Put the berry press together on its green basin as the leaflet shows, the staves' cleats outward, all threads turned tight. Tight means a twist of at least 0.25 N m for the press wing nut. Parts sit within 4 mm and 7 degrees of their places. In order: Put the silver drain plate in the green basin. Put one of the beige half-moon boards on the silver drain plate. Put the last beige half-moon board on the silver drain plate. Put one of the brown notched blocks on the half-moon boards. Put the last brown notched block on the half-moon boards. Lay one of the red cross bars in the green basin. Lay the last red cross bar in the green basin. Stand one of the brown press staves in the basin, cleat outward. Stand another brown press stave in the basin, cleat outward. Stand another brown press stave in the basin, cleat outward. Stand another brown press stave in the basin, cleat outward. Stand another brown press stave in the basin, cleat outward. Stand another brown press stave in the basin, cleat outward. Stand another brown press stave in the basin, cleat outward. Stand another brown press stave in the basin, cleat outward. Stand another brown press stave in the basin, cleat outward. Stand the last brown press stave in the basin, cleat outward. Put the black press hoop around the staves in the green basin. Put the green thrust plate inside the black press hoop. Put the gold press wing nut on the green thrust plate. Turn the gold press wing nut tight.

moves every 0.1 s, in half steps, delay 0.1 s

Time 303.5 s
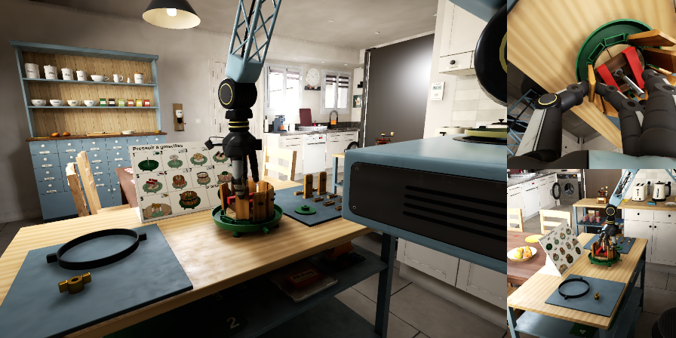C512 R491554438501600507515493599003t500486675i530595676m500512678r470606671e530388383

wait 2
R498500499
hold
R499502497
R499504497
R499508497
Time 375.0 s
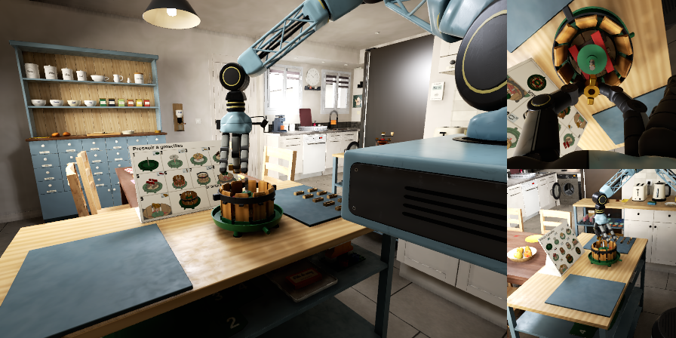C512 R489540460500600501496501400020t500477675i530626656m500520677r470626655e583412430

R531510501496500500500
R527506501
R512504499497500501500
R503504499
R500506500
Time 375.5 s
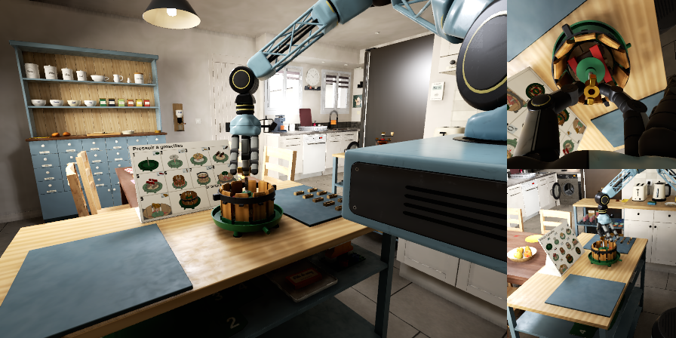C512 R495543460500600498496498400020t500477675i530626656m500520677r470626655e589413431

R500506500
hold
R500502500
R500504500
R500506500
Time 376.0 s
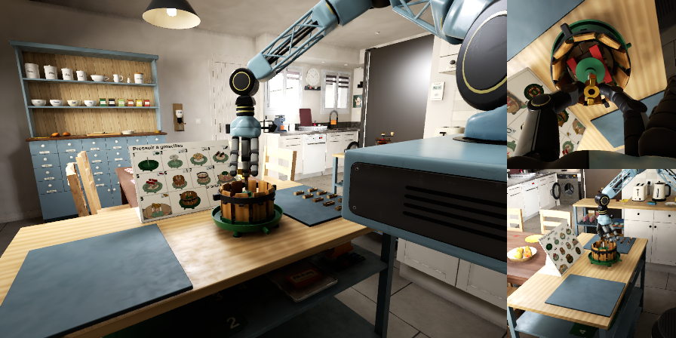C512 R495544460499600497496497400020t500477675i530626656m500520677r470626655e589414431

R500506500
R501508498
R500512500
R500516500
R500522500
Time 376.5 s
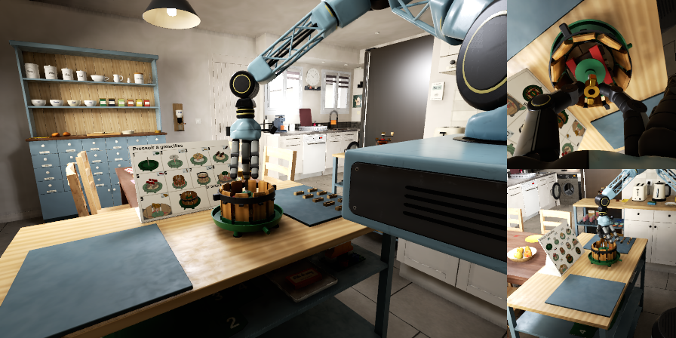C512 R495546460500600497496497400020t500477675i530626656m500520677r470626655e588415432

R500526500
R500526500
R500524500
R501520498
R499514497
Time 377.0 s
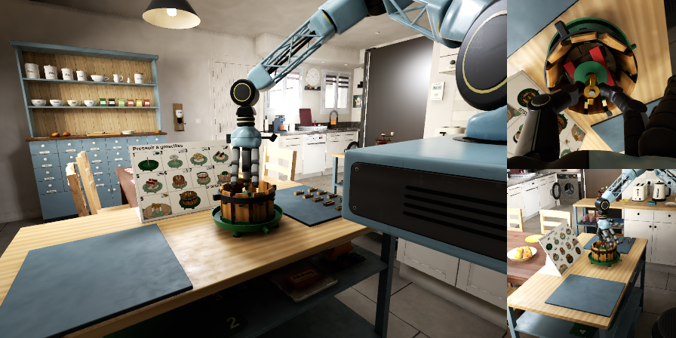C512 R495553460500600497496497400020t500477674i530626656m500520677r470626655e587418434

R500506500
R498504499
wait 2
Rt500515494m500476490
Rt500501500m500499500
Rt500499500m500500501
Rm500500499
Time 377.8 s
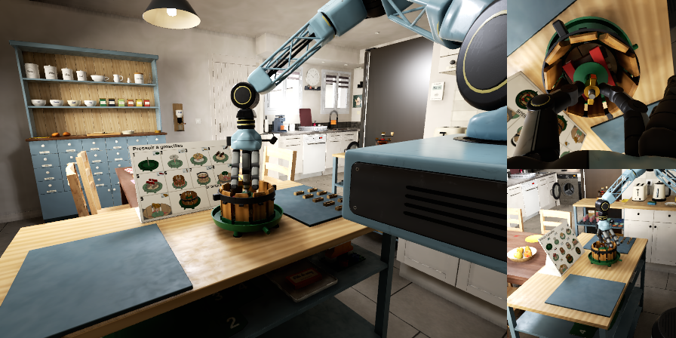C512 R495554460499600498496498400023t500476675i530626656m500522678r470626655e586418435

Rt500499500m500500499
R501500498
Rt500495500m500504500
R500498500t500489500i500499501m500510500r500499501
R500496500t500484501m500513501
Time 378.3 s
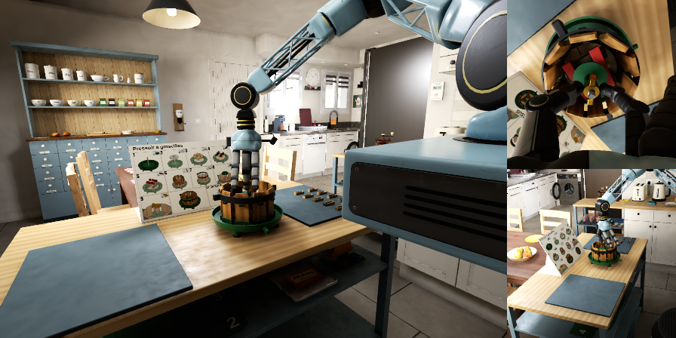C512 R495554459499600497496497400029t500473675i530626656m500525677r470626655e586418435

R498492499t500485501m500513501
R499490493498500499500t500487501m500512501r500499501
R499490486496500500500t500489500m500511500
R499490484493500501500t500488500m500512500
R499490484491500500500t500488500m500512500
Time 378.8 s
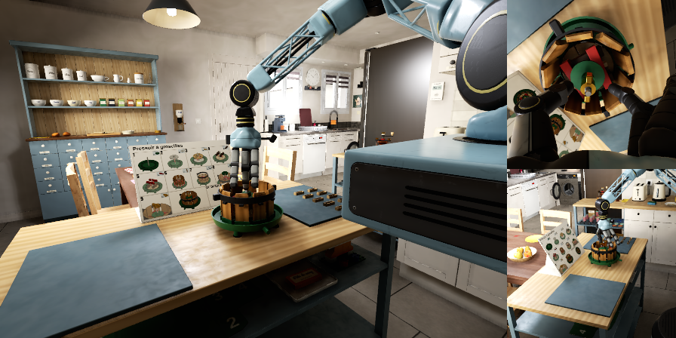C512 R495552458500600496496496400066t500454676i530625657m500543678r470625657e587418434

R499490484491500500500t500490500m500510500e511510506
R503492481494500499500t500494500e513506505
R528494468496500500500
R553496451
R538498432
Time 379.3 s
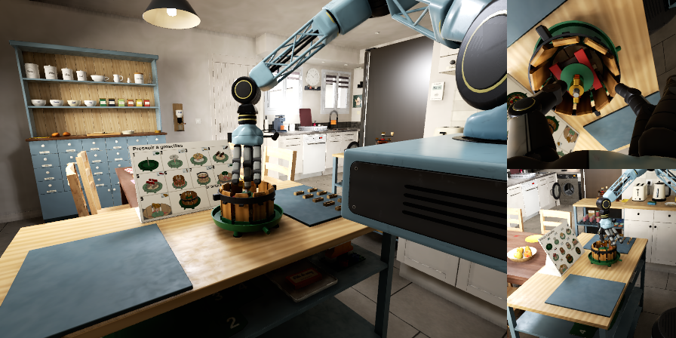C512 R499550451500599490496490401088t500443676i530625657m500554678r470625657e590418434

R501500421
R451502435
R425502467t500502500
R423500518e446534521
R440502557t500502500e467544528
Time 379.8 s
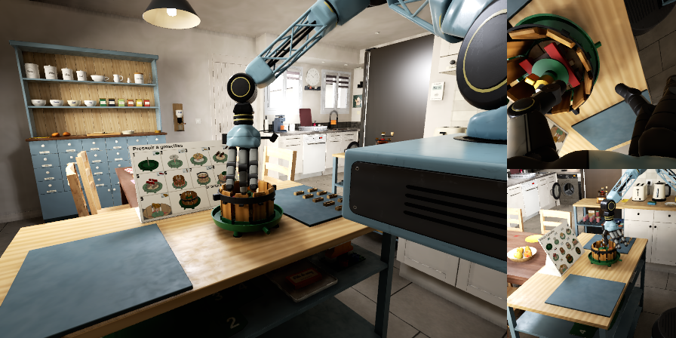C512 R492550438500600490496490401089t500443676i530625657m500555678r470625657e586413431

R484502577e500540525
R528502576t500499500
R568502547t500498500
R582500507t500497500
R569500460
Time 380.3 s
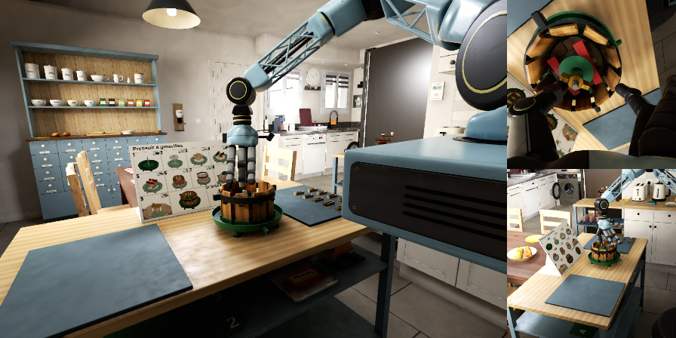C512 R495551453500599489496489401087t500444676i530625657m500555678r470625657e587420435

R538500428
R490502420e485476485
R451502435e455496499
R424502478e440518511
R419500520t500502500e442532519
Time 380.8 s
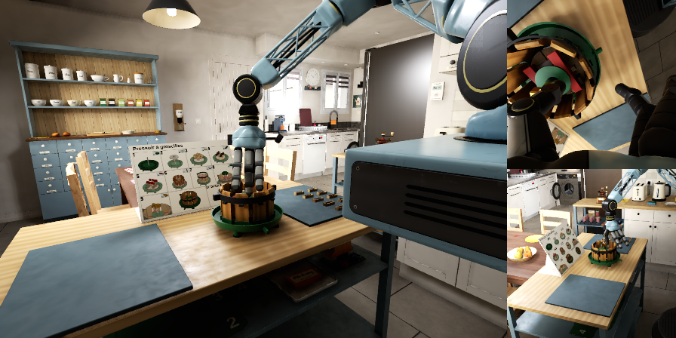C512 R496551438500600490496490401091t500441676i530625657m500555678r470625657e589413431

R448500561t500502500e469540524
R486502581e501536523
R539502572
R570502544
R582502496t500498501
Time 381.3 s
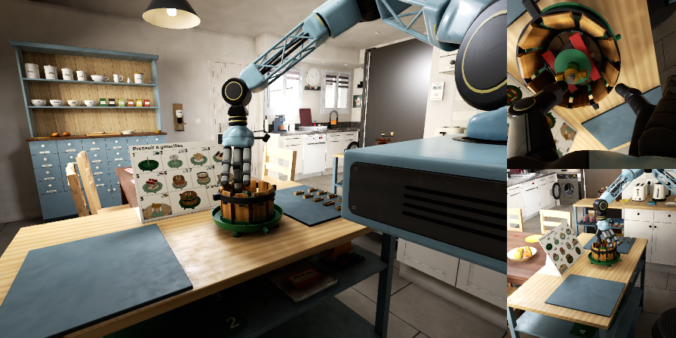C512 R491552452500599489496489401087t500445676i530625657m500555678r470625657e584420436

R569500455
R529500425t500499500e515466476
R484500419e481478485
R441502444e450500501
R419502482
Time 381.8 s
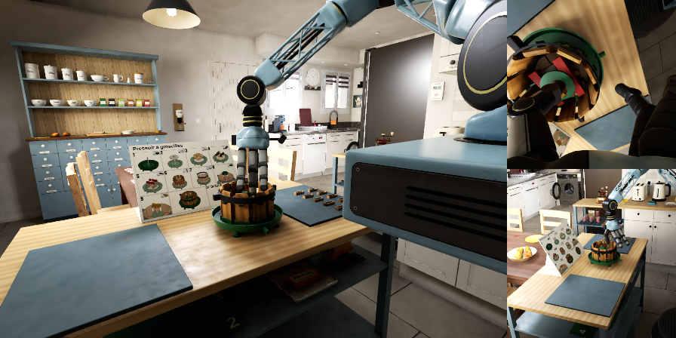C512 R499552439499600490496490401091t500441676i530625657m500555678r470625657e591413431

R426502529t500502500
R450502564t500502500
R499500579
R541502572t500499500e541518513
R574500535e564496500
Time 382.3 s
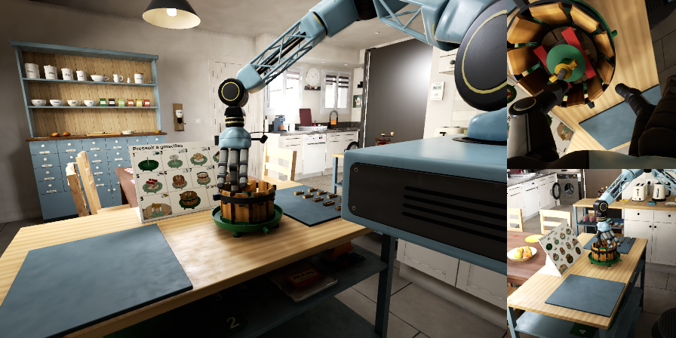C512 R488552450500599489496489401086t500445676i530625657m500555678r470625657e581420435

R583502492t500497500
R562500447
R526500421
R475502423
R438502447e447502501
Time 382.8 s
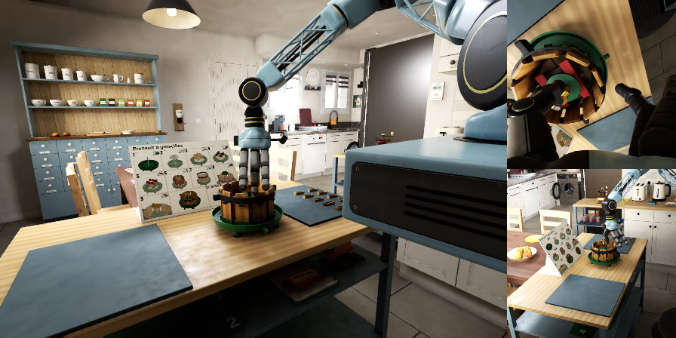C512 R502552442499600490496490401091t500441676i530625657m500555678r470625657e593414432

R421502492t500502500e441526516
R425500535e451538524
R461502570t500502500e481538524
R502502582e512530520
R549502565t500499500e544510507
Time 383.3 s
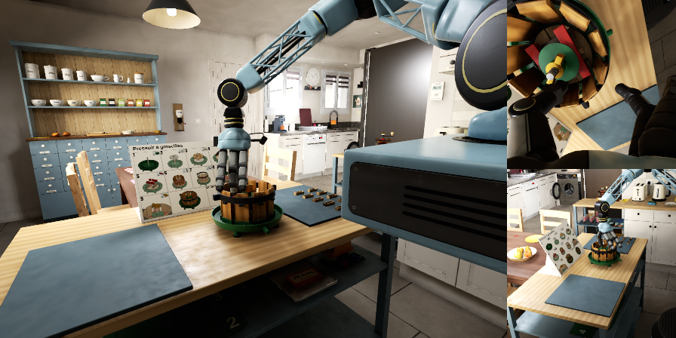C512 R487553447500599490496490401087t500445676i530625657m500555678r470625657e581419435

R572500536e560494498
R558500510t500497500
hold
hold
hold
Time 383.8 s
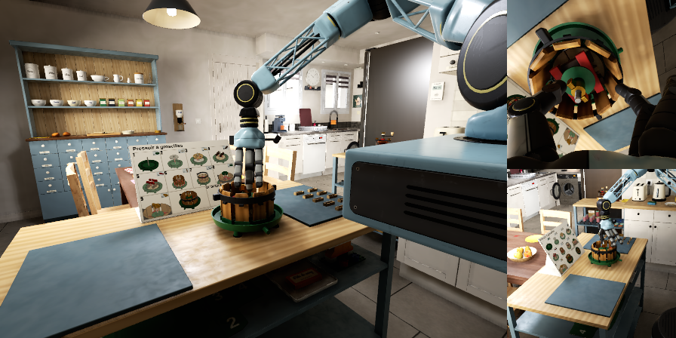C512 R498553453499599490496490401089t500442676i530625657m500555678r470625657e591420435

R498504508504500500500t500501500m500499500
R496510516507500499500t500505500m500495500
R494512520510500498500t500509500m500492500
R495512518510500498500t500511500m500489500
R497510519511500501500t500511500m500488500
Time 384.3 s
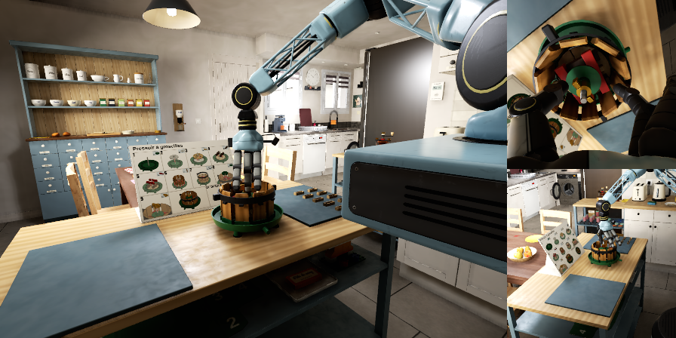C512 R497555457500600495496495400079t500447676i530625657m500549678r470625657e588419435

R496510516511500501500t500512500m500488500
R497506510t500512500m500489500
Rt500505500m500495500
Rt500505500m500496500
R502500501t500503499i500499501m500495499
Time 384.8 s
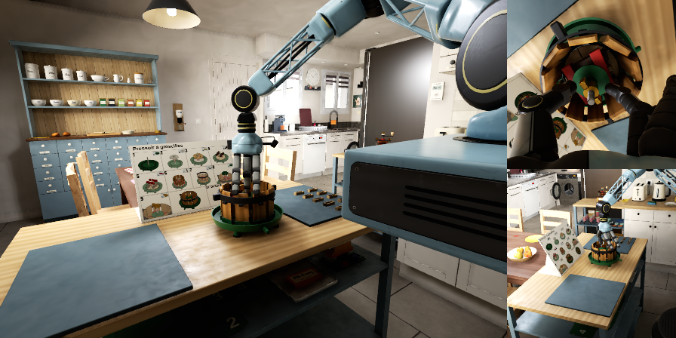C512 R496557459500600500496500400051t500461676i530625657m500535678r470625657e585418434

Rt500510500i500501499m500491500r500501498
Rm500493500
Rr500502498
Ri500501499r500505495
hold
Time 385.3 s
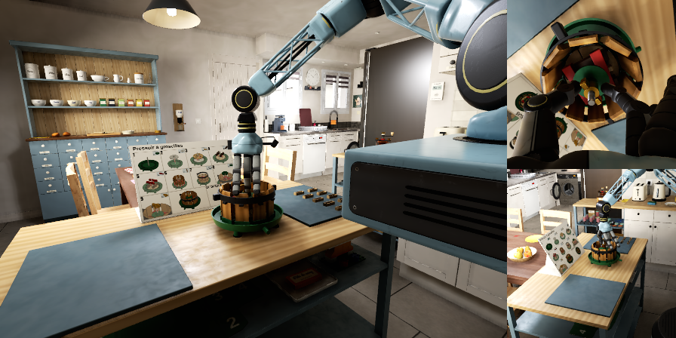C512 R496557459500600500496500400034t500470676i530626656m500527678r470623659e585418435

Rr500504496
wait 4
R500500500500536500500
R500500500500572500500
R498500499501590498500e468470479
R499500497501592498500t500501500
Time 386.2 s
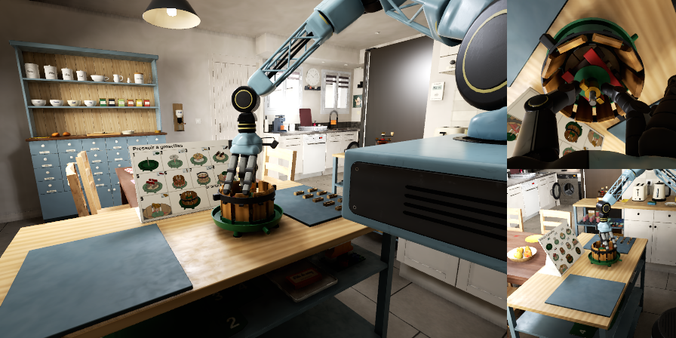C512 R496557460500600500465500406033t500471676i530626655m500527678r470624658e583416433

R501500498500592500500t500502499
R501498498500590500500t500503499
R499500497500590500500e467476478
R500500500500590500500m500498499
R500500500500590500500m500497499
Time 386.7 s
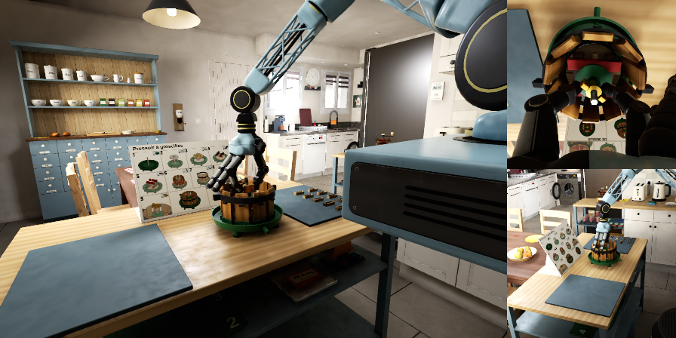C512 R496557459500600500408500461033t500471676i530626655m500528678r470624658e574409427

R498498499500588500500m500495498
R497498501501576498500m500493498
R499498502500562500500t500501500m500492498e477488483
R501498503500548500500
R503498504500538500500
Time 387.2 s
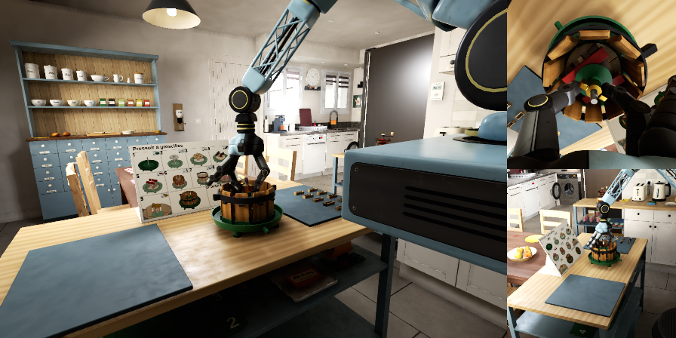C512 R496557459500600500403500526034t500470676i530626655m500528678r470624658e565404421

R502500505501526498500m500498500
R503498504502518501500t500503499m500497499
R503498504502510501500t500505499m500496499
R502500505t500506498m500494498
Rt500508498m500491498
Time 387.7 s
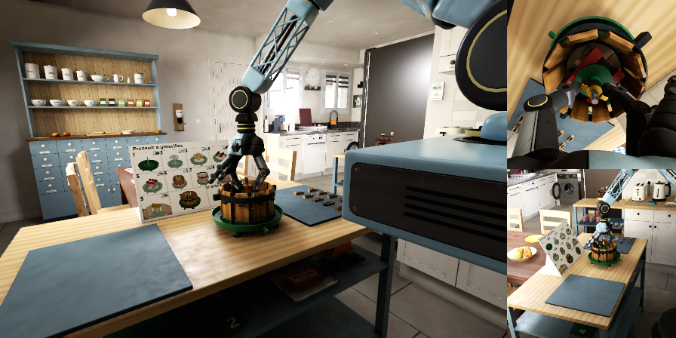C512 R496557458500600500409500540036t500469676i530626655m500529679r470624658e563402419

Rt500510497m500489497
R501498507500500500500t500502500m500498500r500503497
R502498505500486500500t500501500m500499500r500501499
R503496506502474501500t500499500m500501500r500501500
R502484505502478501500
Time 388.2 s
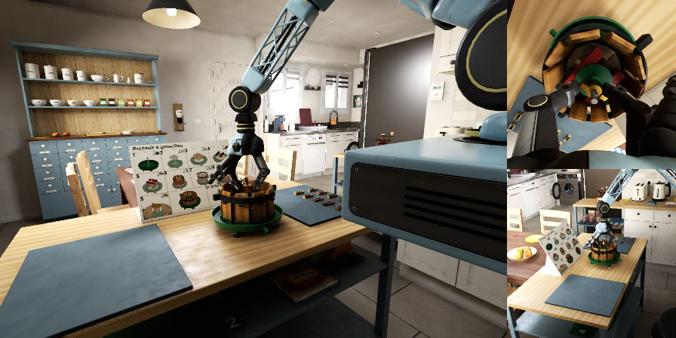C512 R496557458500600499406500534036t500469676i530626655m500529679r470623658e563403420

R503468504t500499500m500501500r500501499
R503444499t500498500m500501500r500500501e523474483
R505428496t500496500m500502500r500501500
R507420490t500493500m500506499
R511420483t500491499i500499501m500508499
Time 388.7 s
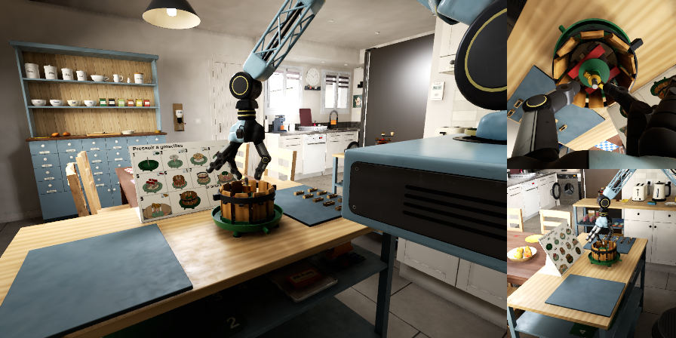C512 R497545459500600500404500528042t500466676i530626655m500532679r470624658e569398416

R514420478t500489499m500510499
R517424477t500489500m500511500
R515438481t500488500m500511500
R509456487t500488500m500512500
R504476493t500488500m500512500
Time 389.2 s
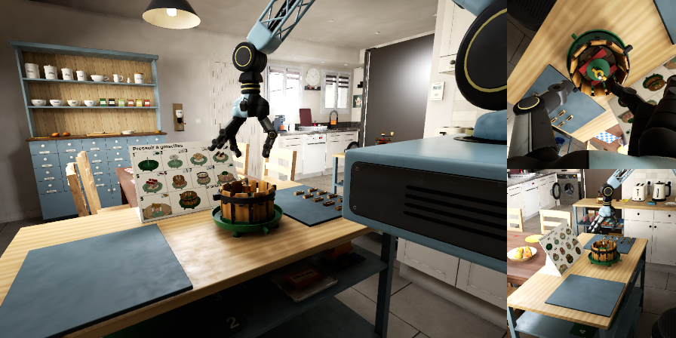C512 R500526453500600501404499528072t500452676i530625656m500547678r470624657e575386404

Rt500487500m500512500
Rt500487500m500512500
Rt500487500m500512500
Rt500488500m500512500
Rt500487500m500511500
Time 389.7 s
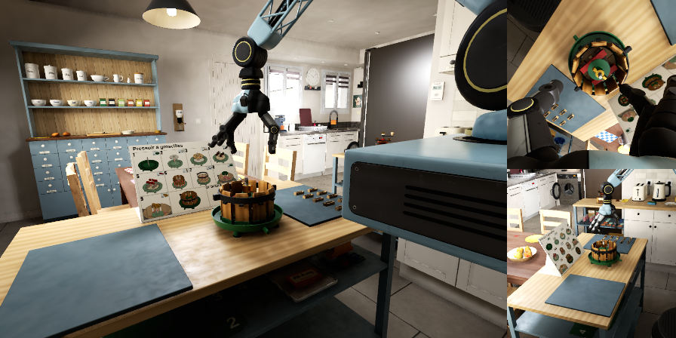C512 R500524453500600500404500528107t500434676i530625656m500565678r470624657e576384402

Rt500488500m500511500
Rt500488500m500511500
Rt500488500m500511500
Rt500489500m500511500
Rt500491500m500510499
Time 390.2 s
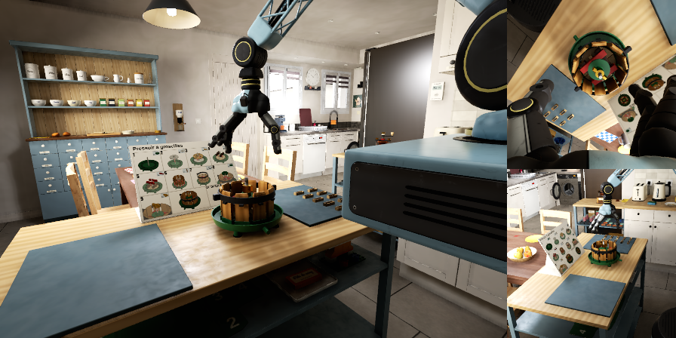C512 R500525453500600500404500528143t500417676i530625656m500583678r470624657e576384402

Rm500506500
Rt500495500
hold
hold
hold
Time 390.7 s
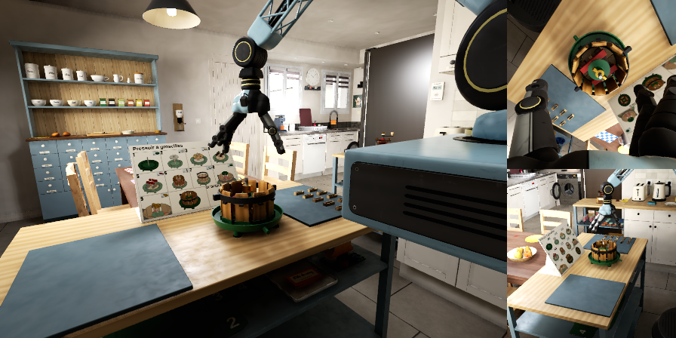C512 R500525453500600500404500528152t500407676i530625656m500591678r470624657e576384402

hold
hold
hold
hold
hold
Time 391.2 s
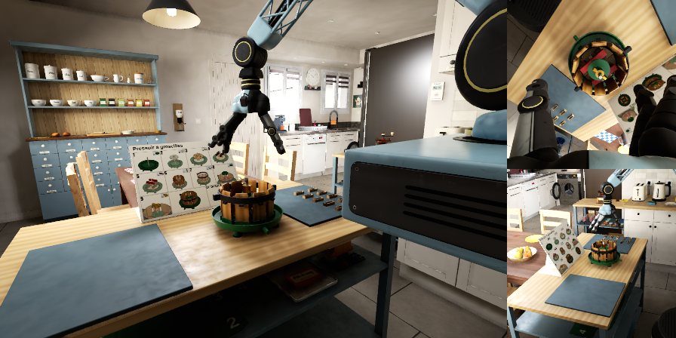C512 R500525453500600500404500528152t500407676i530625656m500591678r470624657e576384402

hold
hold
hold
hold
hold
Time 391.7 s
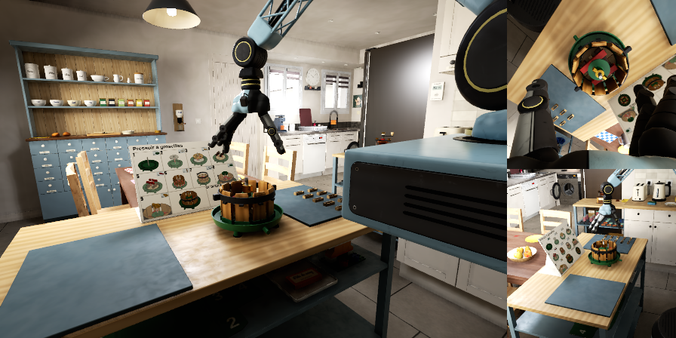C512 R500525453500600500404500528152t500407676i530625656m500591678r470624657e576384402

done
